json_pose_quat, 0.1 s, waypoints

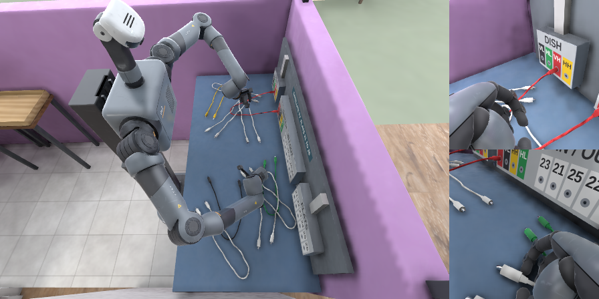R 484 -112 -2, -27 30 -91, 84 53 -8, 7, tips 18 30 107, 25 64 109, 6 44 75, -13 40 67. L 480 263 138, 39 -13 -91, -12 -99 9, 6, tips 18 -31 107, 25 -62 109, 6 -44 75, -13 -40 67. Base. Camera 368 -569 984, -3 53 -85, 100 -1 -4
{"right": {"position": [0.484, -0.112, -0.002], "rotation": [0.196, -0.479, -0.853, -0.065], "gripper": 0.007, "thumb": [0.018, 0.030, 0.107], "index": [0.025, 0.064, 0.109], "middle": [0.006, 0.044, 0.075], "ring": [-0.013, 0.040, 0.067]}, "left": {"position": [0.480, 0.263, 0.138], "rotation": [0.056, 0.976, -0.051, 0.204], "gripper": 0.006, "thumb": [0.018, -0.031, 0.107], "index": [0.025, -0.062, 0.109], "middle": [0.006, -0.044, 0.075], "ring": [-0.013, -0.040, 0.067]}, "base": [0.000, 0.000, 0.000]}

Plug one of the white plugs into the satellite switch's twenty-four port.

{"right": {"position": [0.482, -0.115, -0.008], "rotation": [0.200, -0.479, -0.852, -0.065], "gripper": 0.002, "thumb": [0.017, 0.033, 0.107], "index": [0.024, 0.057, 0.109], "middle": [0.006, 0.043, 0.074]}, "left": {"position": [0.481, 0.263, 0.137], "rotation": [0.056, 0.977, -0.048, 0.203], "index": [0.026, -0.063, 0.109]}, "base": [0.000, 0.000, -0.001]}
